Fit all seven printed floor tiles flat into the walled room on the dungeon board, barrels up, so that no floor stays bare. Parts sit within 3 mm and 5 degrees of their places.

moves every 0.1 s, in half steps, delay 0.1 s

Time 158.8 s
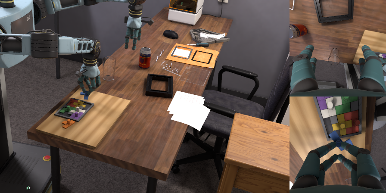C531 R457709603500600501417499556007t518490631i519514631m481506630r481494630e423629538 L501668660500600500483500401112t519566631i519434631m481434631r481566631e441628705

R510512458500540500500
R504524480498518500500
R500530492
R498528498
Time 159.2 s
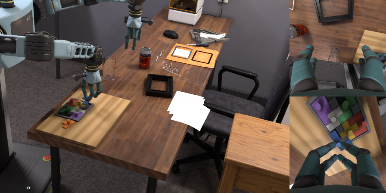C531 R460711594500600500438499578007t518490631i519514631m481506630r481494630e421630533 L501668660500600500483500401112t519566631i519434631m481434631r481566631e441628705

R498522500
hold
R498506500
hold
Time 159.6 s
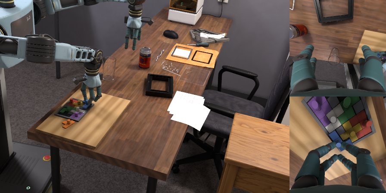C531 R460715594500600500438500579007t518490631i519514631m481506630r481494630e422632533 L501668660500600500483500401112t519566631i519434631m481434631r481566631e441628705

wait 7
R498500500
R498502500
R498504498
R498506498
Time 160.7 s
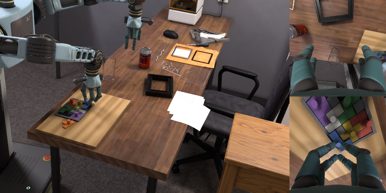C531 R460715594500600500438500579007t518490631i519514631m481506630r481494630e422632534 L501668660500600500483500401112t519566631i519434631m481434631r481566631e441628705

R498508498
R498510500
R498510500
R498510500
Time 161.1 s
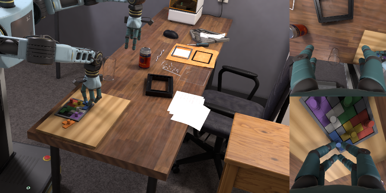C531 R460717594500600500438500579007t518490631i519514631m481506630r481494630e422633534 L501668660500600500483500401112t519566631i519434631m481434631r481566631e441628705

hold
R498504500
hold
hold
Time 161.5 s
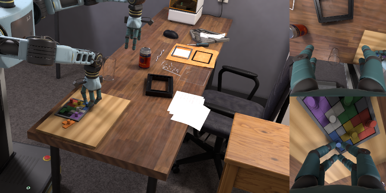C531 R460718594500600500438500579007t518490631i519514631m481506630r481494630e422633534 L501668660500600500483500401112t519566631i519434631m481434631r481566631e441628705

hold
Rt500504498i500493497m500494497r500506497
Rt500501500i500501500m500501500r500500501
R498498498t500498500i500502500m500502500r500498500
Rt500496500i500504500m500504500r500496500
Rt500489500i500510500m500512500r500487500
Rm500512500
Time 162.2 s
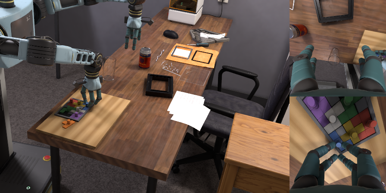C531 R460718594500600500438500579012t518488631i519516631m481508631r481492631e422634534 L501668660500600500483500401112t519566631i519434631m481434631r481566631e441628705

Rt500494500i500504500r500490500
Ri500499500m500505500
hold
hold
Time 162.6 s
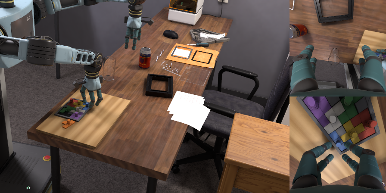C531 R460718594500600500438500579027t518479631i519523631m481520631r481480631e422634534 L501668660500600500483500401112t519566631i519434631m481434631r481566631e441628705

R498488500r500499500
R498468500
R496456496500502500500
R494458490500506500500e490476488
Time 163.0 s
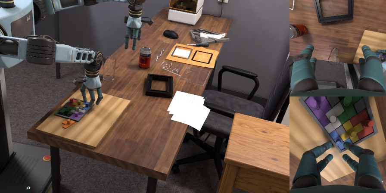C531 R460715594500600500438500579026t518479631i519521631m481520631r481479631e422633533 L501668660500600500483500401112t519566631i519434631m481434631r481566631e441628705

R486470466500516500500e482476472
R476484430500530500500
R462494392500546500500
R448498360500560500500
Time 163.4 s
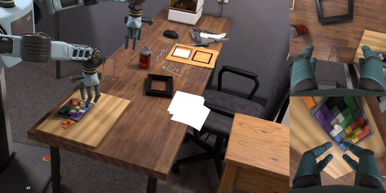C531 R458711587500600500447500585026t518479631i519521631m481520631r481479631e419629529 L501668660500600500483500401112t519566631i519434631m481434631r481566631e441628705

R444498350500564500500e404496388
R444500356500562500500e400498402
R454502386500550502500
R468506424498534502500
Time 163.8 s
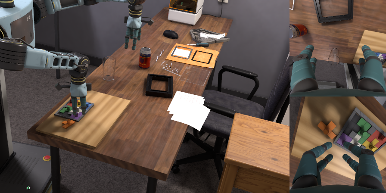C531 R449711563501600501480500598026t518479631i519521631m481521631r481479631e404628510 L501668659500600500483500401112t519566631i519434631m481434631r481566631e441628705

R482506460498518502500
R492506482
hold
hold
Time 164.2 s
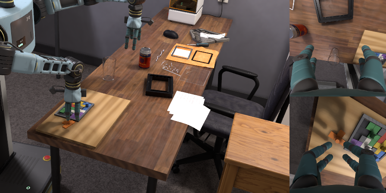C531 R446712556500600500491500600026t518479631i519521631m481521631r481479631e396629505 L501668660500600500483500401112t519566631i519434631m481434631r481566631e441628705

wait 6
R498498502
hold
hold
R500510502t500505500i500495500m500496500r500505500
R500520500
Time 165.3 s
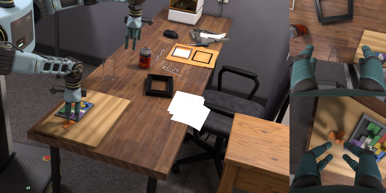C531 R446712556500600500491500600026t518479631i519521631m481520631r481479631e396629505 L501668660500600500483500401112t519566631i519434631m481434631r481566631e441628705

R498528500t500505500i500495500m500496500
R498530500t500505500i500495500m500496500r500505500
R498526500t500505500i500495500m500496500r500505500e506520500
R498518500t500505500i500495500m500496500r500505500e504524498
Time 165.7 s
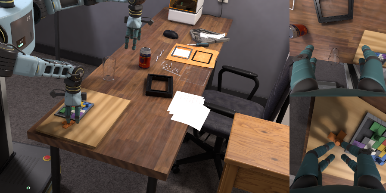C531 R446717556500600500491500600013t518486631i519515631m481516631r481485631e398630505 L501668660500600500483500401112t519566631i519434631m481434631r481566631e441628705

Rt500505500i500495500m500496500r500505500
R498504500t500500499i500500499m500496500r500505500
Rt500499499i500500499m500496500r500505500
Rm500496500r500505500
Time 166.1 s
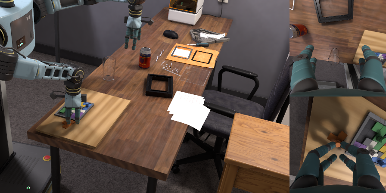C531 R446718556500600500491500600010t518488631i519514631m481511631r481491631e398633505 L501668660500600500483500401112t519566631i519434631m481434631r481566631e441627705

Rm500496500r500505500
Rt500499500m500496500r500503500
Rr500501500
Rt500503499i500495498m500495498r500505497
Rt500507498i500490496m500491495r500510495
R498498500t500508497i500487495m500488494r500513493
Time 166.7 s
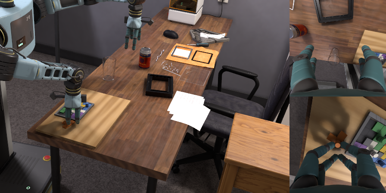C531 R446718556500600500491500600009t518488630i519513630m481507631r481495631e398633505 L501668660500600500483500401112t519566631i519434631m481434631r481566631e441627705

R498490500
R498480500t500507497
R498466500
R498456500
R498464502
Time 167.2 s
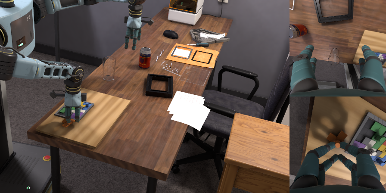C531 R446716556500600500491500600008t518488630i519512630m481507631r481495630e397632504 L501668660500600500483500401112t519566631i519434631m481434631r481566631e441627705

hold
hold
hold
hold
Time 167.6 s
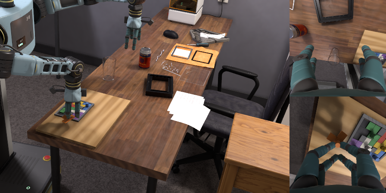C531 R446711556500600500491500600008t518488630i519512630m481507631r481495630e396631504 L501668660500600500483500401112t519566631i519434631m481434631r481566631e441627705

R498490502500506500500
R496482504500514500500
R490482510500538500500
R482488516500564500500e502492504
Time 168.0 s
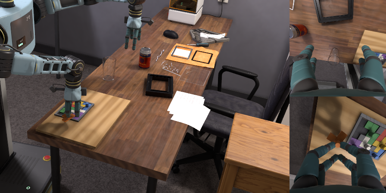C531 R446710556500600500496500600008t518488630i519512630m481507631r481495630e396631504 L501668660500600500483500401112t519566631i519434631m481434631r481566631e441627705

R474494524500592500500e504490506
R468498530500612500500e506490506
R464500536500622500500e508492506
R460498538500624500500e510494508
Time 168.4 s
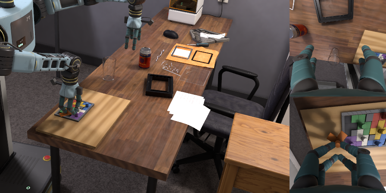C531 R442709560500600500547500588008t518488630i519512630m481507631r481495630e396629504 L501668660500600500483500401112t519566631i519434631m481434631r481566631e441628705

R460498536500616500500e510496508
R464500532500602500500e510496508
R474506524502572500500
R482514516502544500500
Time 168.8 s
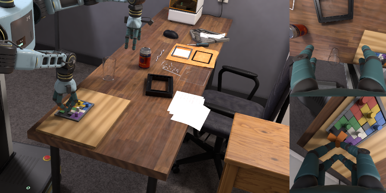C531 R436709566500600499590500543008t518488630i519512630m481507631r481495630e397628505 L501668660500600500483500401112t519566631i519434631m481434631r481566631e441628705

R490524508
R496530502500508500500
R498528500
R498522500
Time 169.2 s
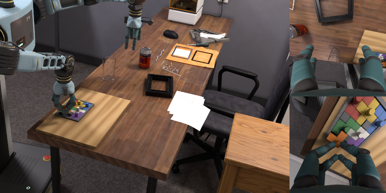C531 R435713568500600500595500530008t518488630i519512630m481507631r481495630e399629506 L501668660500600500483500401112t519566631i519434631m481434631r481566631e441628705

R498512500
R498506500
R498502500
hold
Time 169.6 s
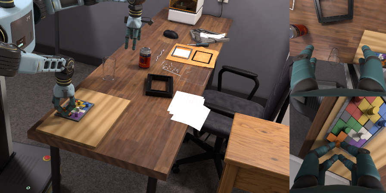C531 R435715568500600500595500530008t518488630i519512630m481507631r481495630e400631506 L501668660500600500483500401112t519566631i519434631m481434631r481566631e441628705

R498500500
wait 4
R498500500
hold
R498502500
R498504500
R498506500
R500508500
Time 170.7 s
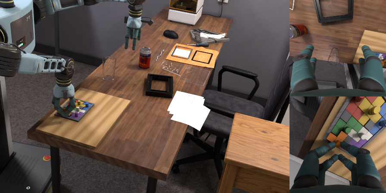C531 R435716568500600500595500530008t518488630i519512630m481507631r481495630e400631506 L501668660500600500483500401112t519566631i519434631m481434631r481566631e441628705

R500510500
R498510500
R498508500
R498506500
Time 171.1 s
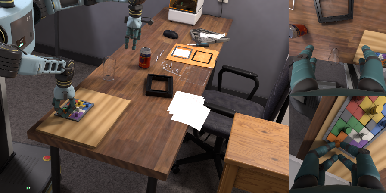C531 R435718568500600500595500530008t518488630i519512630m481507631r481495630e400632507 L501668660500600500483500401112t519566631i519434631m481434631r481566631e441628705

R498504500
hold
hold
hold
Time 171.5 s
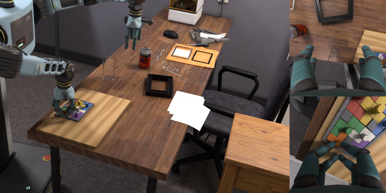C531 R435718568500600500595500530008t518488630i519512630m481507631r481495630e401632507 L501668660500600500483500401112t519566631i519434631m481434631r481566631e441628705

Rt500503499i500494498m500494497r500506497
Rt500499500i500499500m500501500r500501500
Rt500498500i500502500m500502500r500498500
Rt500496500i500504500m500504500r500496500
Rt500489500i500511500m500513500r500484500
Rt500479500i500522500m500523500r500474500
Rt500484500i500516500m500521500
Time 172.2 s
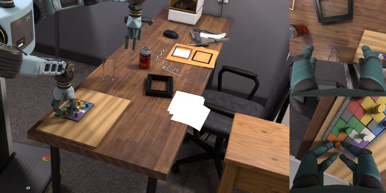C531 R435718567500600500595500530030t518476631i519523631m481519631r481482631e401632507 L501668660500600500483500401112t519566631i519434631m481434631r481566631e441628705

Rt500491500i500510500r500485500
hold
hold
R498488500
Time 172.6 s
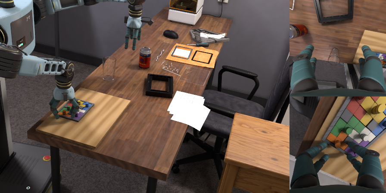C531 R435718568500600500595500530049t518467631i519532631m481532631r481468631e401632507 L501668660500600500483500401112t519566631i519434631m481434631r481566631e441628705

R498470500
R498450498
R498436492
R494428472e460474480
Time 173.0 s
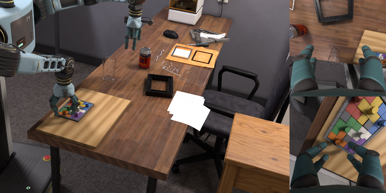C531 R435713567500600500595500530049t518467631i519532631m481533631r481467631e399631506 L501668660500600500483500401112t519566631i519434631m481434631r481566631e441628705

R490424444
R484430420
R482438406
R482452414
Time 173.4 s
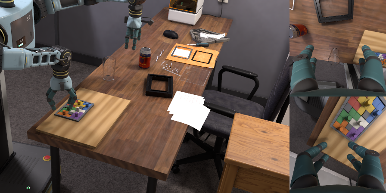C531 R433701558501600500595499530049t518467631i519532631m481533631r481467631e389628501 L501668660500600500483500401112t519566631i519434631m481434631r481566631e441628705

R488470438
R492484466
hold
hold
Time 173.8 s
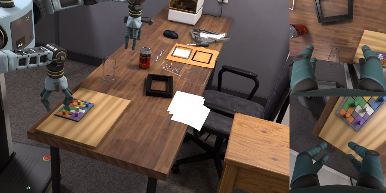C531 R432696548500600500595500530049t518467631i519532631m481533631r481467631e377631496 L501668659500600500483500401112t519566631i519434631m481434631r481566631e441628705

hold
hold
hold
hold
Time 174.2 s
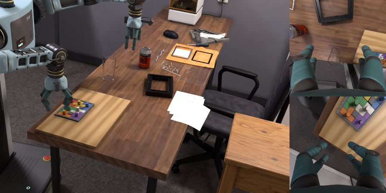C531 R432696548500600500595500530049t518467631i519532631m481533631r481467631e377631495 L501668659500600500483500401112t519566631i519434631m481434631r481566631e441628705

hold
hold
hold
hold
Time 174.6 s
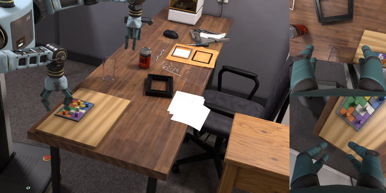C531 R432696548500600500595500530049t518467631i519532631m481533631r481467631e377631496 L501668660500600500483500401112t519566631i519434631m481434631r481566631e441628705

done
